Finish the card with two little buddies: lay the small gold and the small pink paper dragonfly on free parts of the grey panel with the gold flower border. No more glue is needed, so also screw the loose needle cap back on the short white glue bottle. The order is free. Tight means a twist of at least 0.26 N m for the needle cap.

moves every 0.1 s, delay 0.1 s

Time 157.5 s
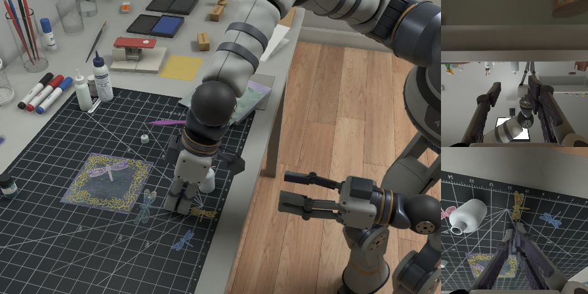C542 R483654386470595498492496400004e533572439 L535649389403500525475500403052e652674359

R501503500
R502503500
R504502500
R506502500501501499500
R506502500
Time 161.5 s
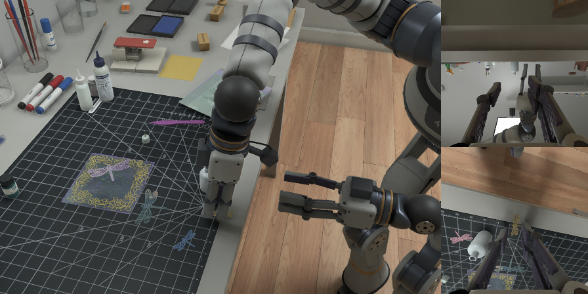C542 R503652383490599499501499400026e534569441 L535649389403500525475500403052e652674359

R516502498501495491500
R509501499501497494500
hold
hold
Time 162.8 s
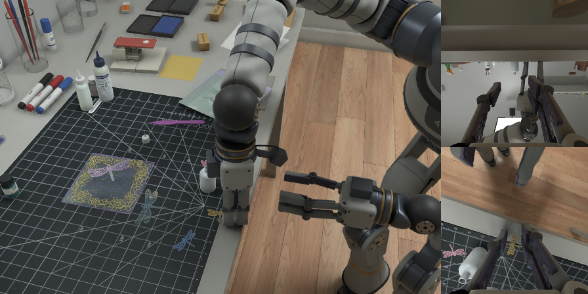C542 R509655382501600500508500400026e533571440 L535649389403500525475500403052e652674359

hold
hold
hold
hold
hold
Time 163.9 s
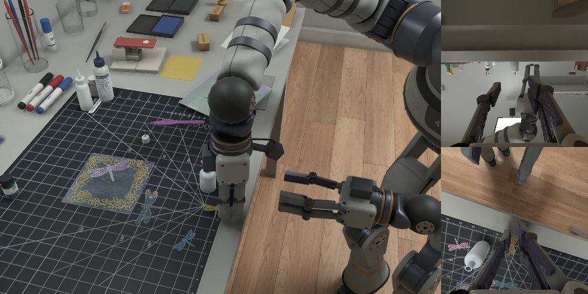C542 R504650384501600500508499400013e532571441 L535649389403500525475500403052e652674359

R481492505
R489495503
hold
hold
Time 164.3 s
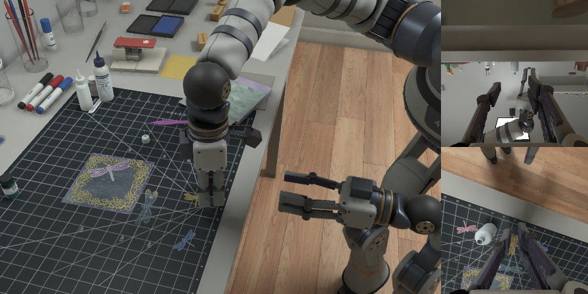C542 R498647385501600499508499400013e531573442 L535649389403500525475500403052e652674359

hold
hold
R492500501498505501500
R484500502495510501500
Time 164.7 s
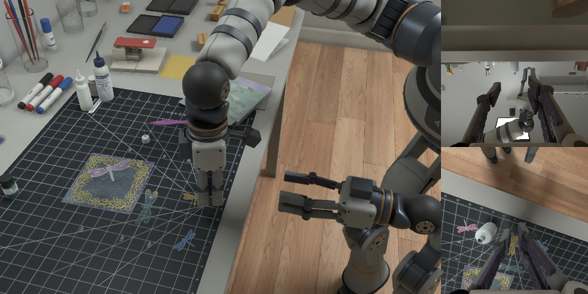C542 R497648385501600499508499400013e531573442 L535649389403500525475500403052e652674359

R477500504493514501500
R475499504493516501500e491507513
R474499504493516502500e492506511
R474500504492516502500
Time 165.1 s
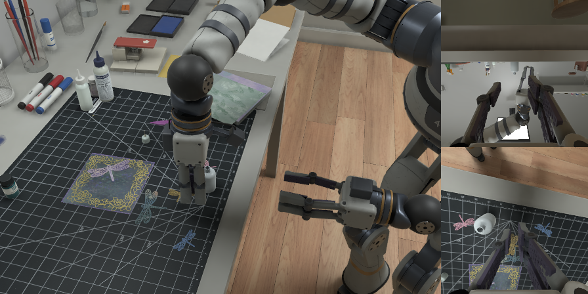C542 R488647387498600490487490401013e528575446 L535649389403500525475500403052e652674359

R473499504492517502500
R473499505492516501500
R473499505492516502500
R474500504492516502500
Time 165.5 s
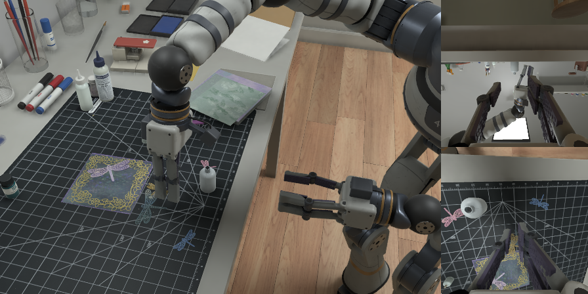C542 R478647389493598482467480408014e526577449 L535649389403500525475500403052e652674359

R474499504493516502500
R473499504493516502500
R473500505492516502500
R473500505492517502500
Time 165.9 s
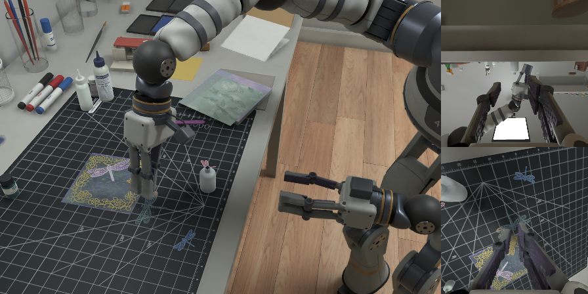C542 R467647390486595474448470420014e524579451 L535649389403500525475500403052e652674359

R474499505492516501500
R474499504492516501500
R475502503493515502500
R479505501495512502500
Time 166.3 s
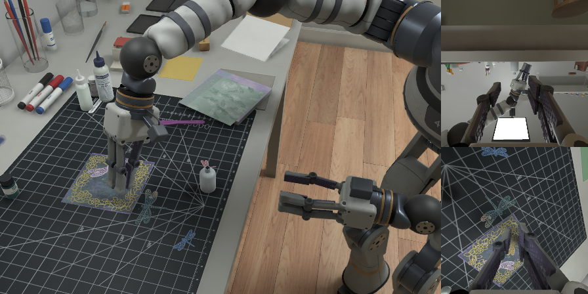C542 R456647393477592467431461439014e523583451 L535649389403500525475500403052e652674359

R485509498497507501500
R491512496
R496511495
R498507497500500501508
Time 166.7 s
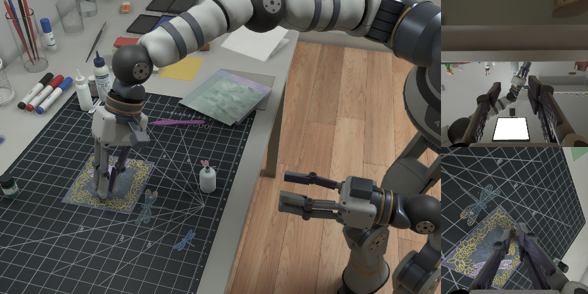C542 R449650392472590466425458449014e522590448 L535649389403500525475500403052e652674359

R499504499
hold
hold
hold
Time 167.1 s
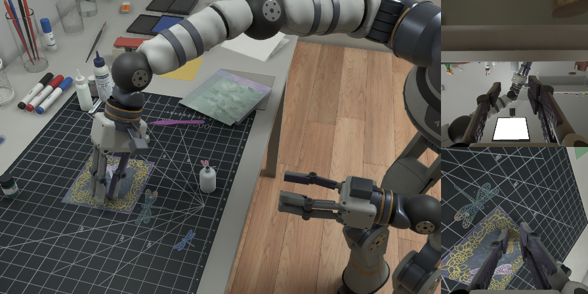C542 R449652391472590466425457449022e522592447 L535649389403500525475500403052e652674359

hold
R503491503
R507483506500499500508
R511481507501495500500
R514487506502491499500
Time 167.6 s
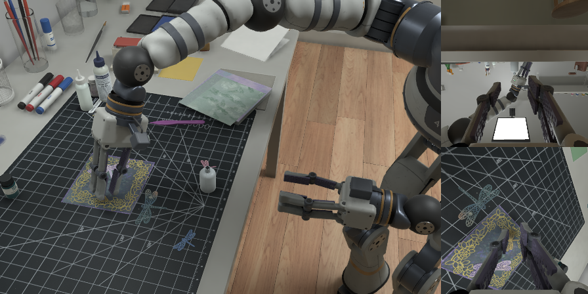C542 R451648393472589465426457448022e522585452 L535649389403500525475500403052e652674359

R516492505502487498500
R519495504503483498500
R519497504503481498500
R520497503503481498500
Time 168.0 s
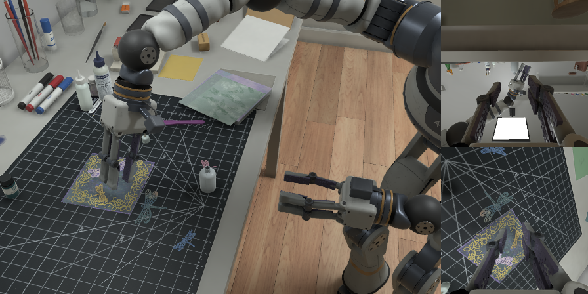C542 R458644395480591464438460433030e522581456 L535649389403500525475500403052e652674359

R519498504503481499500e498499512
R519498505503481499500
R518498507504481498500
R518497507504481499500
